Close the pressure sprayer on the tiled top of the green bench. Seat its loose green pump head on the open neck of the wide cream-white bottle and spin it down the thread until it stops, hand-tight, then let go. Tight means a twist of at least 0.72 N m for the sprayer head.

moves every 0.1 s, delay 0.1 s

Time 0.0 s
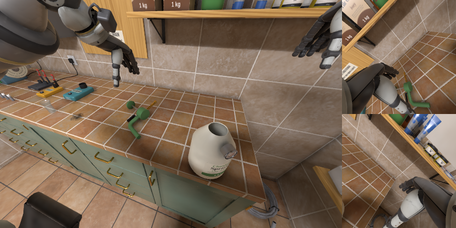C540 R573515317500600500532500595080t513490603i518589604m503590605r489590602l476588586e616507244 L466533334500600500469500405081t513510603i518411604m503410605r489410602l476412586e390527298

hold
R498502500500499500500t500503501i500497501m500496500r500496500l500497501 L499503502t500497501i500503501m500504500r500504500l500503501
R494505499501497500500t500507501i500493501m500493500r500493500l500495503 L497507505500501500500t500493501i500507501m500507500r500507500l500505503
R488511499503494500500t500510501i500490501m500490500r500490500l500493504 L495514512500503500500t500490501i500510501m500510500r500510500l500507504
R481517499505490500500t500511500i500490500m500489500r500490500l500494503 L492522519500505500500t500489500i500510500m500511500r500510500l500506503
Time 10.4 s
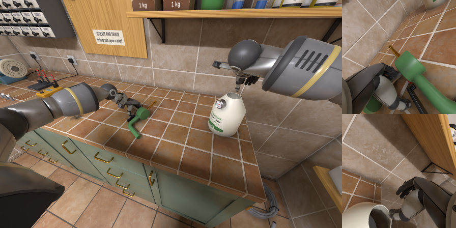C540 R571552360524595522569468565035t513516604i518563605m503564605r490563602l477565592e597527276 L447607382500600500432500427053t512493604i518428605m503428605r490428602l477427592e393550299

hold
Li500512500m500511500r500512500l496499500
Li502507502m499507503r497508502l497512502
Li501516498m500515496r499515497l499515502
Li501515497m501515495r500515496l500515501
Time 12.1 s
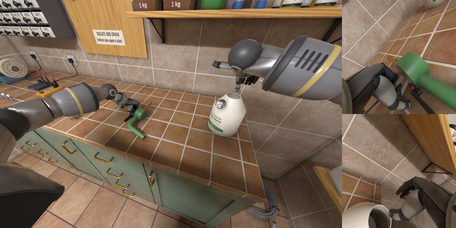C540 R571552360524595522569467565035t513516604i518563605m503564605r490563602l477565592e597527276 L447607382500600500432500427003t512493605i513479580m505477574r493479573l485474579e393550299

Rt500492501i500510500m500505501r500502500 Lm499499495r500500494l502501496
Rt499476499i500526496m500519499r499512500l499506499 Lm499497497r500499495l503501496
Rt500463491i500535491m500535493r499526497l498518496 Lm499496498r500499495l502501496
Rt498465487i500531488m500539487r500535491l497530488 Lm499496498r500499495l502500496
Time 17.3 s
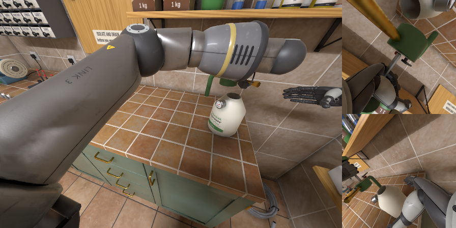C540 R603550331407535503512523597080t513469589i518610590m504611591r490611587l474605570e624548232 L545524367426495567436476428007t513494604i510482574m504465556r491469549l482467545e483513317

L525506496502501503500l500503503e523518492
L517505498502501502500e516514494
L510502498i499501498l500502500e509508496
L504500498501501501500l500500498e503504498
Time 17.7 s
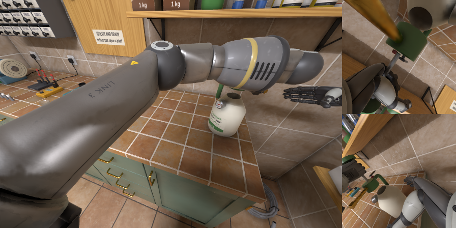C540 R603550331407535503512523597080t513469589i518610590m504611591r490611587l474605570e624548232 L554526365427490568436475427007t513494604i509482573m504465556r491469549l482470548e494520313

Li498501496l500497496
Ll501497497
Ll502496498
L500500500500499499500
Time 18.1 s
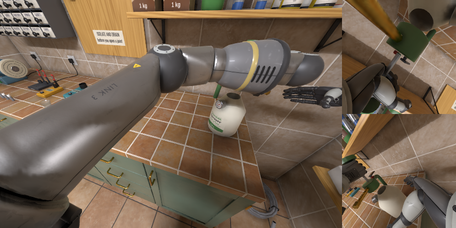C540 R603550331407535503512523597080t513469589i518610590m504611591r490611587l474605570e624548232 L555527365428489568436475428007t513494604i507483570m504465556r491469549l482468544e495521312

R498500497500501500500 L499500500501497499500l501498501
R495500493500502500500 L499500499502494500500i499501497l500500503
R493500489500503500500 L498501498504490500500l499502505e514509493
R491500486500504500500 L497502497505487499500
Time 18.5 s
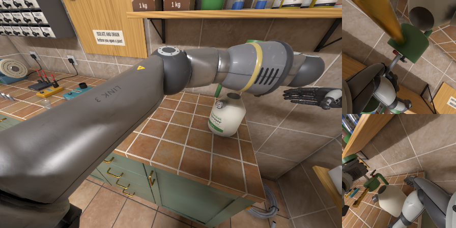C540 R601550329407535505514523596080t513469589i518610590m504611591r490611587l474605570e624548230 L555527365423487563441477423007t513494604i507483569m504465556r492468550l483467545e497521311

R489501484500505500500 L497503497505486499500i499500498l499503503
R489500483500505500500 L497501497506486500500l499503500
R489500483500505500500 L498505497505489500500l500503497
R490501486500504500500 L499509498503493499500l501500495e511514491
